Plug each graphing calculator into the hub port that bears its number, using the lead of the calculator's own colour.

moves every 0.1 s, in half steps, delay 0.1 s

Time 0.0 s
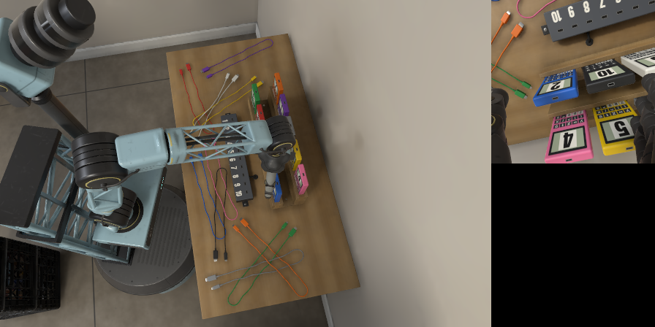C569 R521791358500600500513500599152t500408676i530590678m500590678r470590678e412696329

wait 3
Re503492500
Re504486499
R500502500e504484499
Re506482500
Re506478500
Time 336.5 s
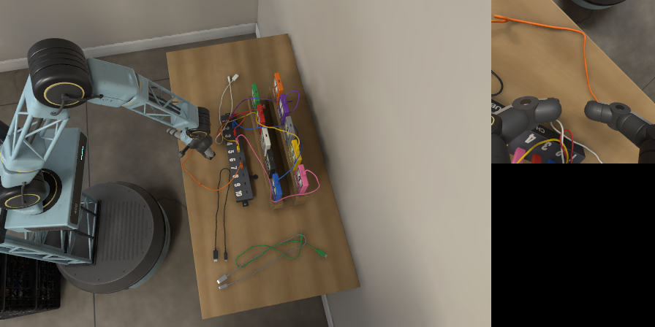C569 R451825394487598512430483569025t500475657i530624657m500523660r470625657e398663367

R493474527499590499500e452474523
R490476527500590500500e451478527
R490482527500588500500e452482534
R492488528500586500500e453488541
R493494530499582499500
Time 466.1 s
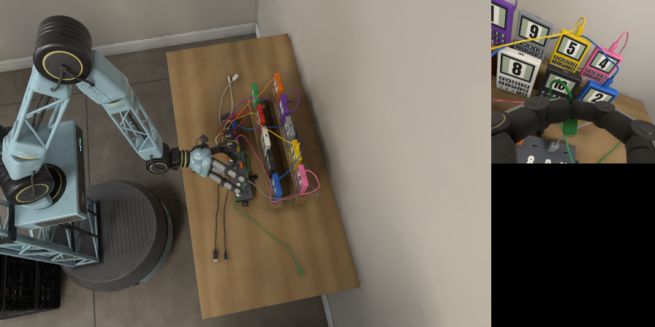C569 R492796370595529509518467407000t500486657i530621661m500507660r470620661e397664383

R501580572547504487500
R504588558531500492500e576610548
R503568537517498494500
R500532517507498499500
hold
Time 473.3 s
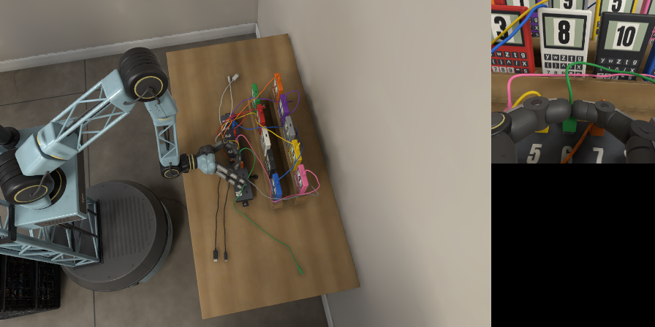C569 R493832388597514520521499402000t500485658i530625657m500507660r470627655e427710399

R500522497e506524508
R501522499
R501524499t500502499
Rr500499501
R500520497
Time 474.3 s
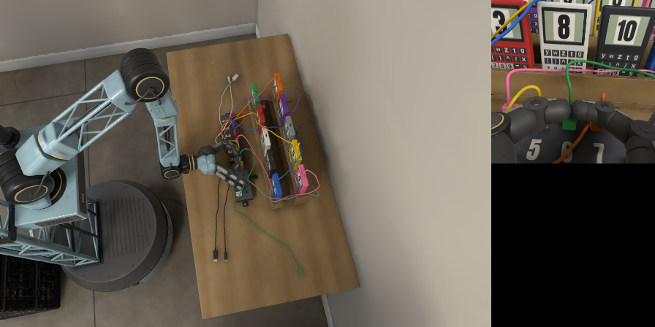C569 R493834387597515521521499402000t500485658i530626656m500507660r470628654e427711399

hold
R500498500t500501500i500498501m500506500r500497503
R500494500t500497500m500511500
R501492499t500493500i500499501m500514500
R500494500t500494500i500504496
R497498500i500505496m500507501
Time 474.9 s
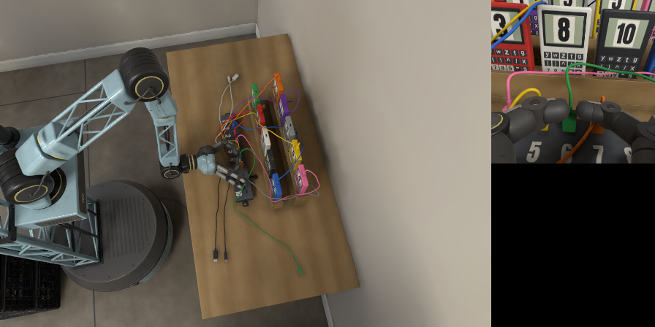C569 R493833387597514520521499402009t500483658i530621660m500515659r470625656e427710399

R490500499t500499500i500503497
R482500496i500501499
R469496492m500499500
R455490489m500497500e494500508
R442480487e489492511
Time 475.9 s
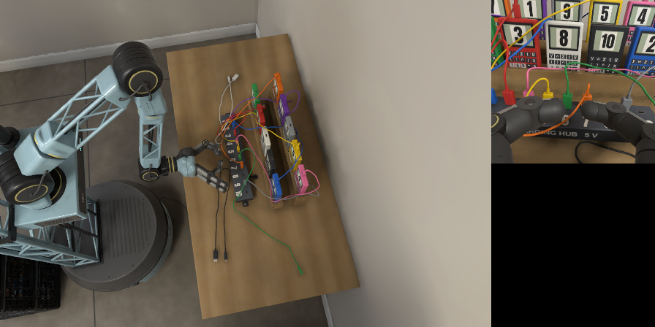C569 R474825381597515520520497402016t500479658i530625657m500519660r470625657e424705400

R510470428448514521500e429398497
R525480432448520527500e419400499
R533482436453524530500e424404483
R537480438459524530500e439412462
R544480434462522533500e452422446
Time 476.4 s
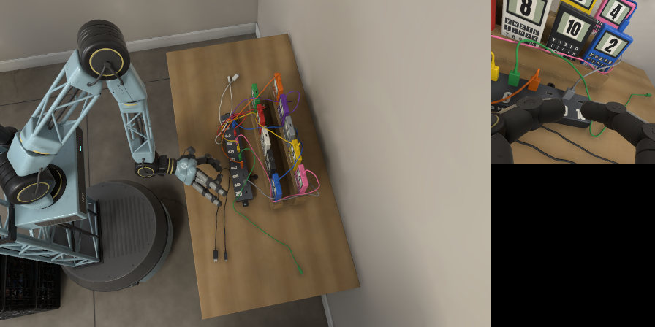C569 R477819362592539495513458410016t500479658i530625657m500519660r470625657e407681398

R548480429465520535500e459434451
R554480424469518540500e463454472
R561478419473512541500e472474494
R566476417476504541500e486492503
R568476409480496542500
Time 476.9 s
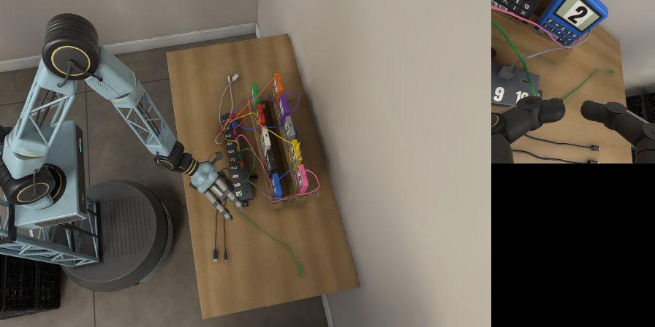C569 R489814341573560467517438424016t500479658i530625657m500519660r470625657e398667389

R569478411483488540500
R564482417487480535500
R557486426490474533500
R548490435493472527500
R540494449494472523500
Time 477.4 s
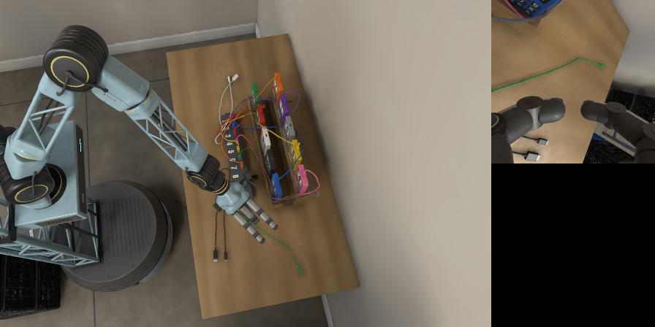C569 R506809319553578466550439438016t500479658i530625657m500519660r470625657e404667378

R535496459496472518500
R534494460496472518500e520498424
R534496458496470518500e523504426
R538502459494464520500e527508422
R540504455496460521500e530516425
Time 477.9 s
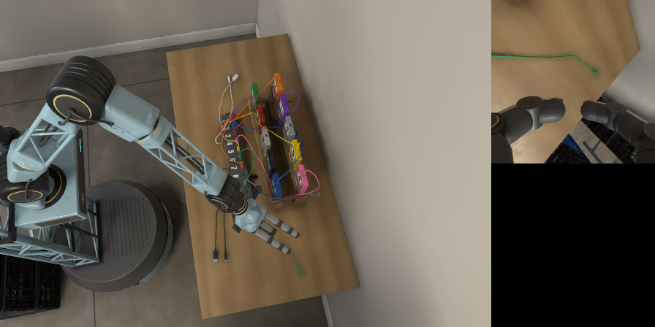C569 R516808306545586475575449459016t500479658i530625657m500519660r470625657e410667357

R541506453494456523500e533526431
R547512453494448525500e538536425
R554516449493442527500
R558526448494442528500
R561536453493444530500
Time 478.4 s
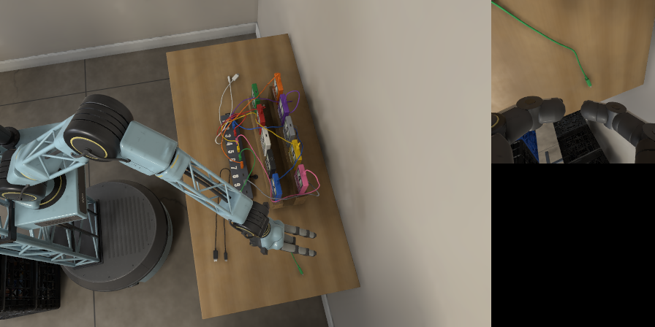C569 R527811294532594487595468501016t500479658i530625657m500519660r470625657e421675337

R562546460493448527500
R559558469496462521500e558600436
R554566475496474516500e551602441
R547570479497484508500
R541572493500492503500
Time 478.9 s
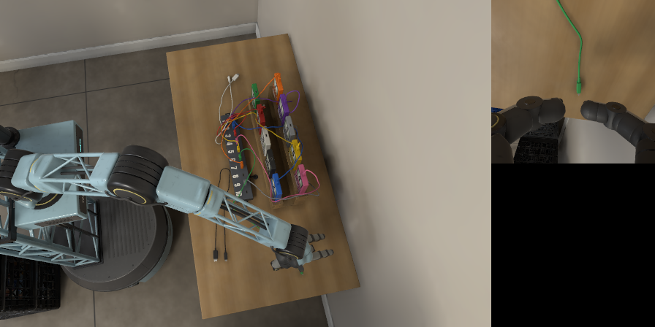C569 R543824283512599491591492542016t500479658i530625657m500519660r470625657e437701320

R531560497
R520546500
R511528503
hold
hold
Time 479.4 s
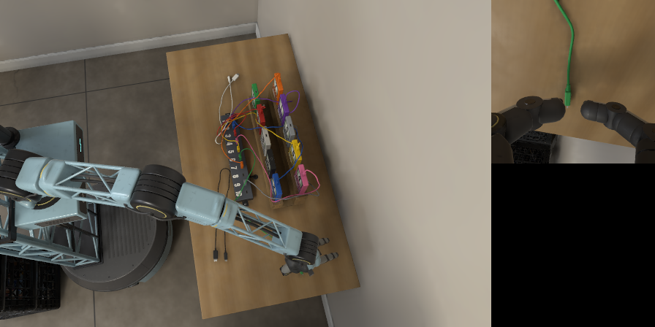C569 R550839282511599492589494545016t500479658i530625657m500519660r470625657e443718316

hold
R500500500
Rt500498500m500502500
R497504494501500501500t500494500m500506500
R496506487t500491500m500509500
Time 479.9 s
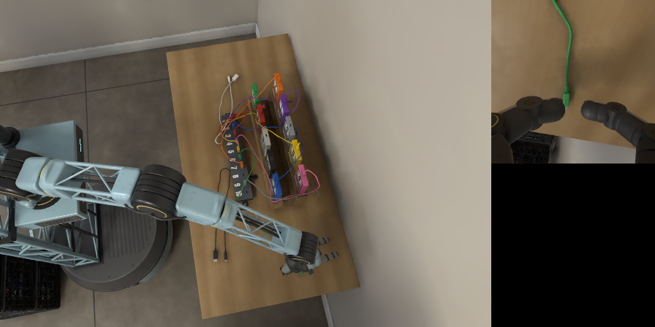C569 R550839282511599492589494545018t500478658i530625657m500520660r470625657e443718317

R496508484504500501500t500489501m500511500
R494506486504500501500t500488501m500511500
R494506486504500501500m500508501
R496508484504500501500t500494501
R496508484506500503500m500502501
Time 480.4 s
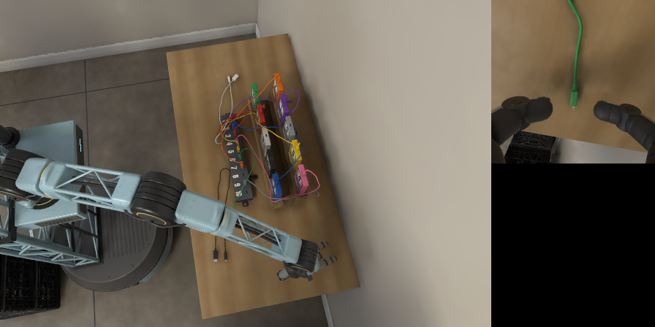C569 R549841278510599495589493545046t500464658i530625657m500534661r470625657e443720313

R494508486t500499501
R493508484503500503500
R494508486503500503500
R497512492
R500516497
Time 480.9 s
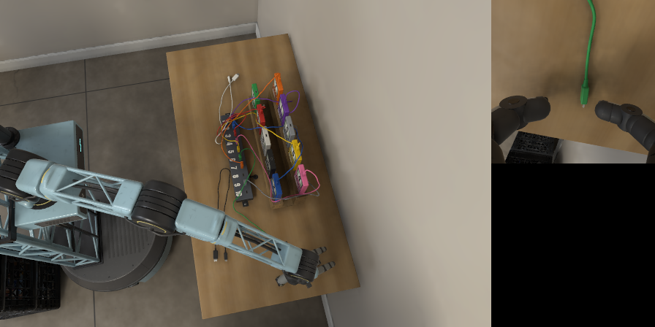C569 R547843274507600498589494545049t500462659i530625657m500535661r470625657e443724308

R500522500
R500528500
R499522501
R499512501
R496504499501500499500
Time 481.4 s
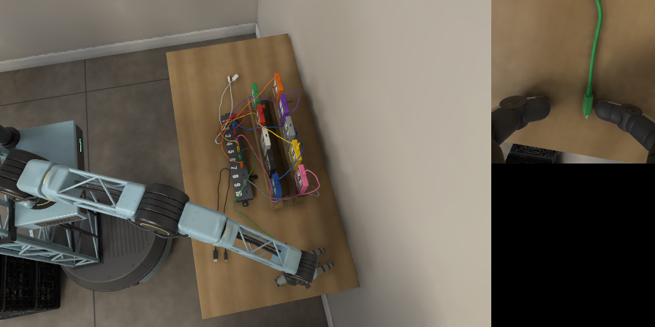C569 R547849274507600498589494545049t500463659i530625657m500535661r470625657e444728307

R494502497
R492498494
R492494494
R492490494t500499500
R492490497
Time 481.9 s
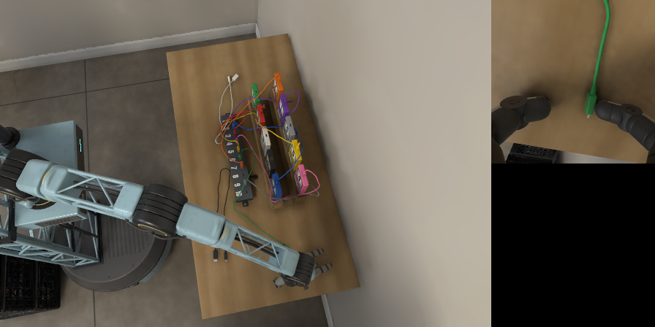C569 R546849273508600499589493545049t500463659i530625657m500535661r470625657e443726307

R492492497
R493494496
R493498496
R494502497
R494502497
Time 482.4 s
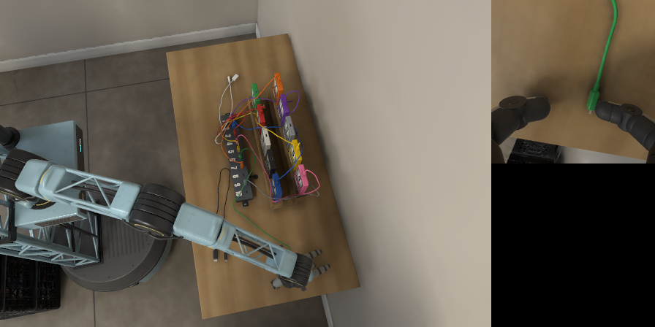C569 R543847272508600499589493545049t500462659i530625657m500535661r470625657e442723306

R493500496
R492500497
R492502497
R492502497
R492502497
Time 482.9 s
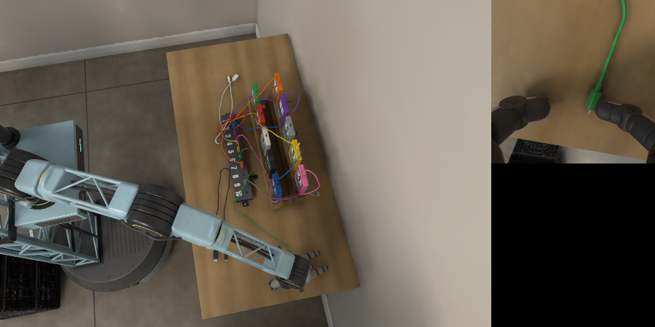C569 R541848271508600499589493545050t500462659i530625657m500535661r470625657e442721305

R492504497
R494504497
R496496499
R499488499m500500501
R500488500
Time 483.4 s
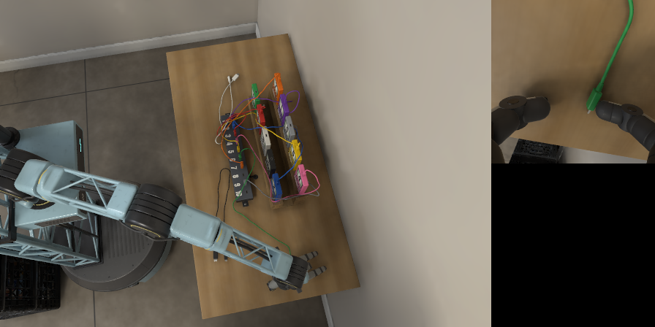C569 R540848271508600499589493545050t500462659i530625657m500536661r470625657e441720305

R500494500
hold
hold
R508478511497500500500t500502499m500498498
R514458523494500497500t500505499m500495498
R518462530493500496500t500509499m500492499
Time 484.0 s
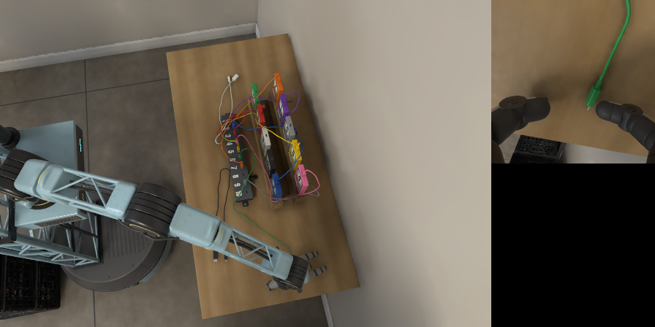C569 R541844272508600498589494545048t500463659i530625657m500535661r470625657e441716308

R516484527494500497500t500510499m500490499
R517496525494498497500m500489500
R516496524494500497500t500505500m500495500
R511494520496500499500m500495500
R508498514496500499500t500502500m500496500
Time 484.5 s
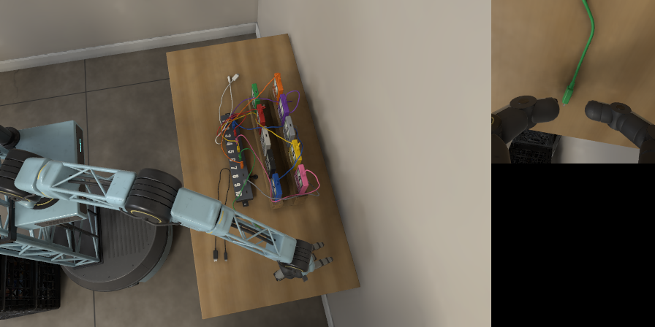C569 R545840278511599493589493545026t500473658i530625657m500523660r470625657e441715313

R504498507t500503500
Rt500504500
R500500500t500504500
Rt500501498i500499501m500496498r500499501
Rt500501499i500500499m500499500r500499500
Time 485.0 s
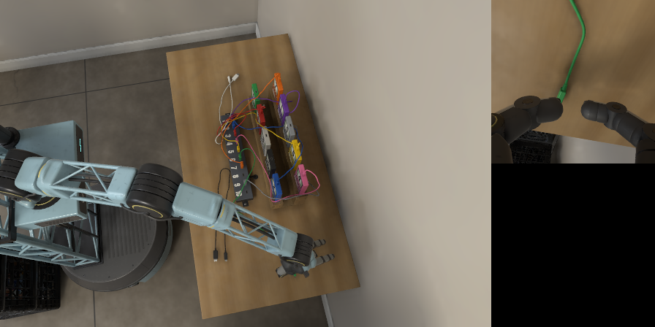C569 R546839280512599491589494545019t500477659i530625657m500519660r470625657e442715316

Rt500501499i500499500m500498499
R499500499501502501500t500502501i500501499m500502501r500502498
R492506492504510501500r500503497
R483512486506520503500t500501500r500503497
R479516482506526503500r500505496
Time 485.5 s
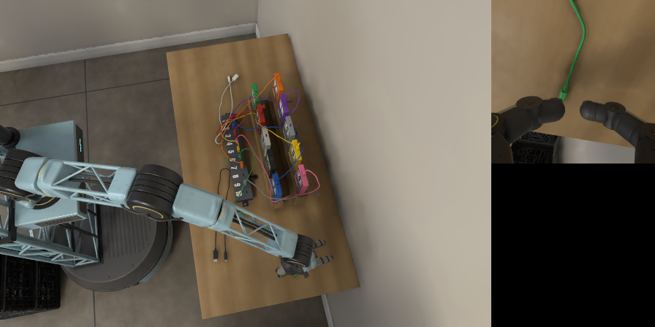C569 R546840280511599492590494542016t500479658i530625656m500518660r470621660e442715315

R480516483507526501500r500505496
R479514482508526503500
R479514482508524503500r500502498
R487516490504514501500
R497518497
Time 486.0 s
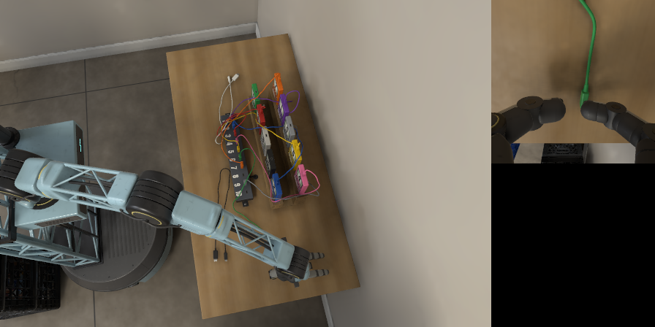C569 R540844275507600497598494519016t500479658i530625656m500519660r470624657e442717311

R500514500
R500510500
hold
R499504501
R496502499
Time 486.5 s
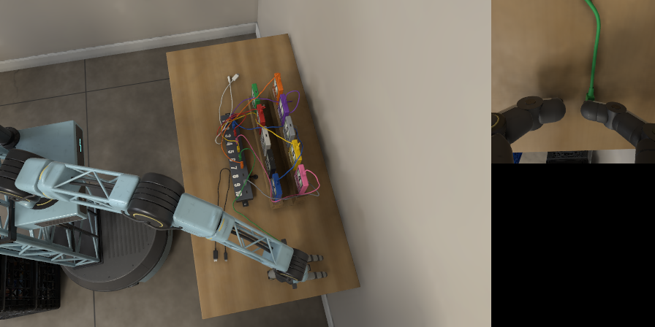C569 R540847275507600497598494518016t500479658i530625656m500519660r470624657e442719311

R493500499
R490500499
R490500499
R492500497
R493500499
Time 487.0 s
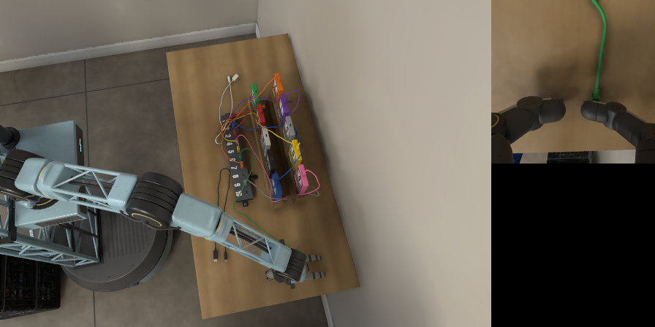C569 R538848274507600497598494518016t500479658i530625656m500519660r470624657e442717311

R493500499
R490500499
R490502499
R493504499
R493506499
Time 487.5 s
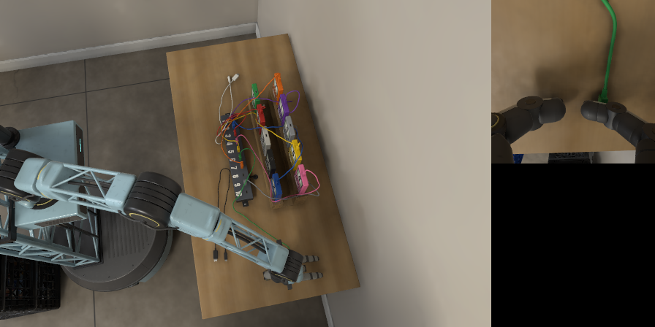C569 R536848274507600497598494518016t500479658i530625656m500519660r470624657e441715311

R494506500
R497502500
hold
hold
R500488500
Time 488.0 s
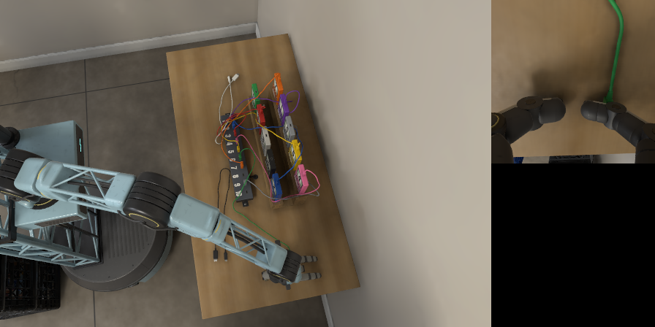C569 R534849274507600497598494518016t500479658i530625656m500519660r470624657e441715310

R503476503
R518468516496500499500
R534468528490500499500
R544468538487500499500
R540472537490500499500
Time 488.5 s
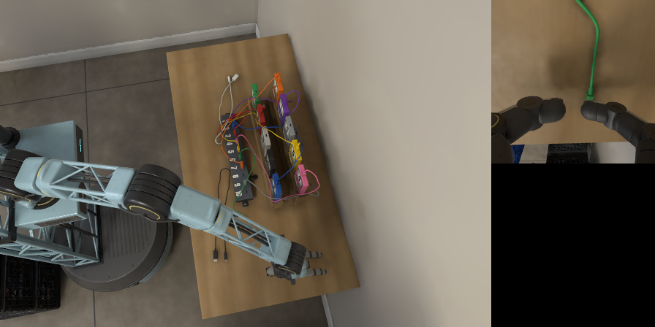C569 R540842278508599492598494518016t500479658i530625657m500519660r470624657e441713315

R524484521493500499500
hold
R500500500
hold
R500500497
R493510487506500497500
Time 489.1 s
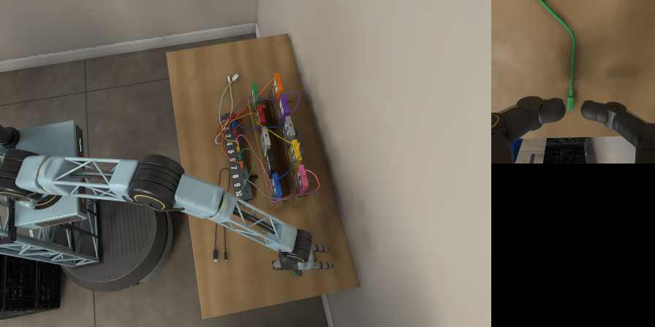C569 R544839282508599488598494518016t500479658i530625656m500519660r470624657e443714321

R487520476508500494500
R484524467510502493500
R483522472511500494500
R486516477508500494500
R490514482507500496500
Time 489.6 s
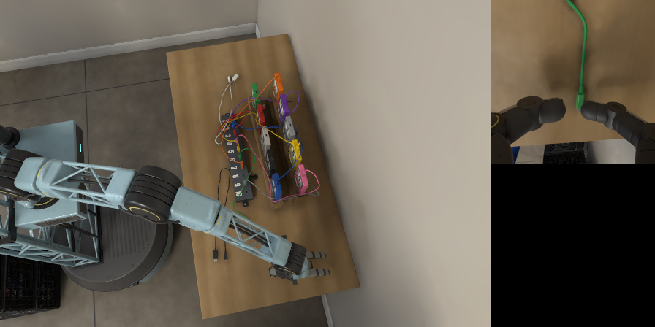C569 R541844276512599495598489517016t500479658i530625656m500519660r470624657e441714312

R496514493
R499516496
R500514500
R500510500
R497506500
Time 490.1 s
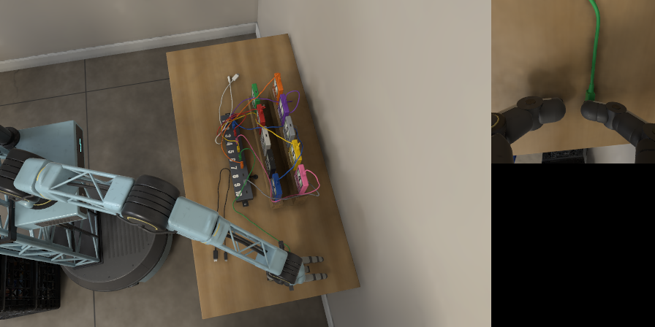C569 R540848274514599498598486517016t500479658i530625656m500519660r470624657e440715308

R493506499
R490504499
R487504499
R489504497m500501502
R490504499
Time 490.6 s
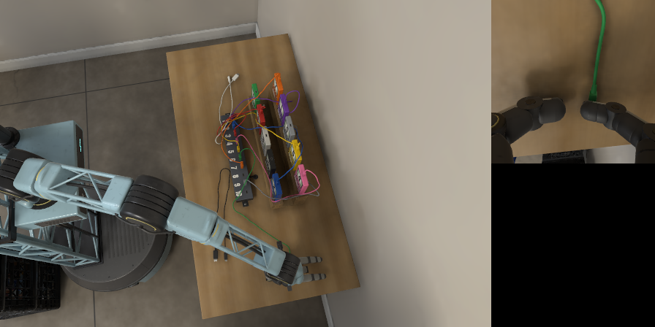C569 R538848273515599498598486517015t500479658i530625656m500518659r470624657e440714308

hold
hold
hold
hold
hold
R497504500
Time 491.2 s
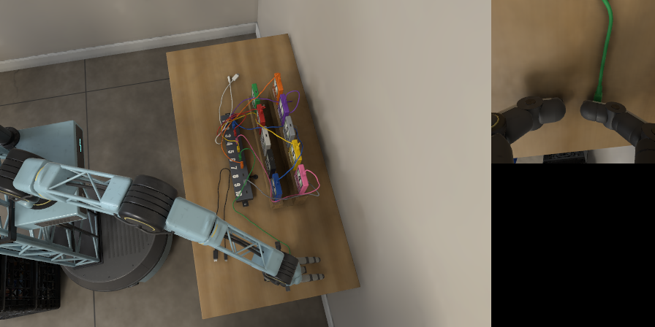C569 R537849273515599498598486517015t500479658i530625656m500518660r470624657e439713308

R496504499
R493502499499500504500
R493502499499500507500
R493500499499502507500m500501501
R490502499499502507500
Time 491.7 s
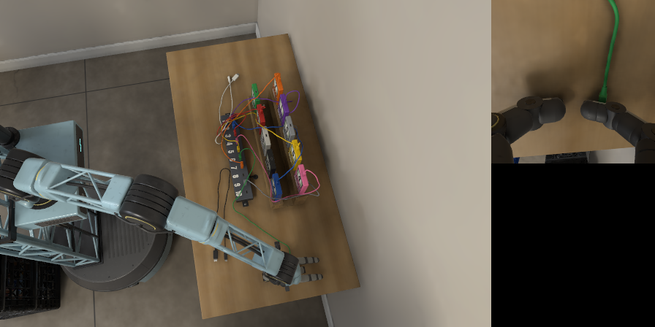C569 R535849273512599498598489517016t500479658i530625657m500518660r470624657e440713308

R490502499499500507500
R493502499499500507500m500500499
R493502499500500506500
R494504500500500506500
R496504499499500504500
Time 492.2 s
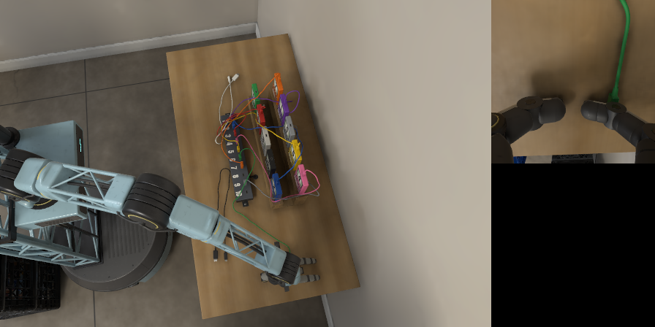C569 R533849272506600497599495516016t500479658i530625656m500519660r470624657e441715309

Rm500499500
hold
hold
hold
R497494500
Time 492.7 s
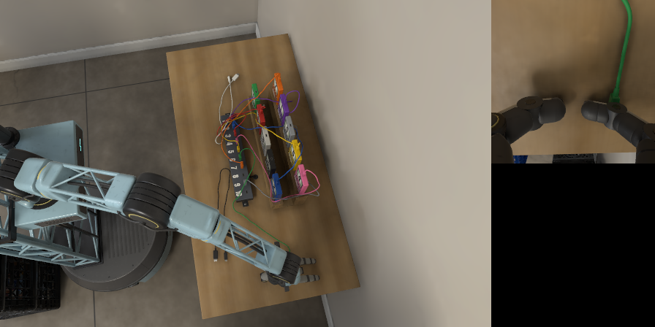C569 R533849272505600496599495516016t500479658i530625656m500519660r470624657e441715310

R501482501
R521466516494500500500
R542460531492500497500
R555462541489500494500
R551472537489500494500
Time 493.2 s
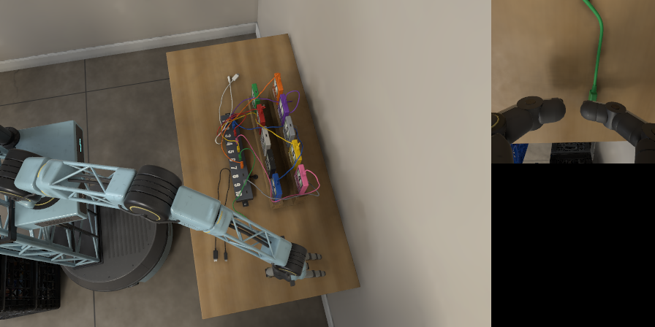C569 R539842277506600493599495516016t500479658i530625657m500518660r470624657e441714314

R531484523
hold
hold
hold
R500498500
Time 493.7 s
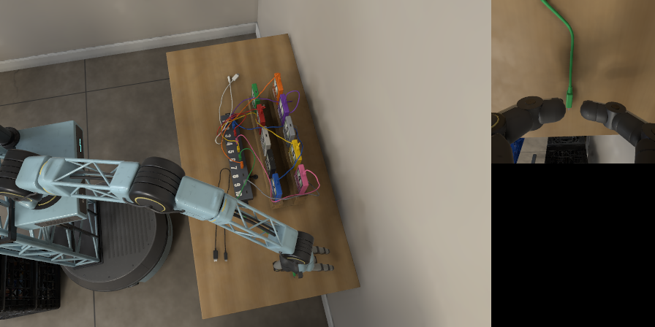C569 R544839280508599488598494517016t500479658i530625657m500518660r470624657e443715320

R500500497
B500500501
R499500496 B500500503
R499498496 B500500504
R499498493 B500500505
